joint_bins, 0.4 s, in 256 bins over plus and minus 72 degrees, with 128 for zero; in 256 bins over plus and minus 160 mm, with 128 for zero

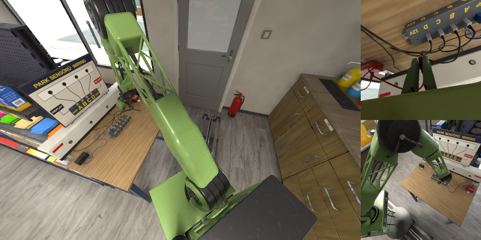R joints -10 43 114 95 16 -118, 854 205 962, 33 34 -88, -61 79 8, 11. Torso joints 734. Base. Camera 7 155 1652, 56 -33 -76, -51 -86 0

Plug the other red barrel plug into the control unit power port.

127 134 130 172 132 76 1 128 128 128 128
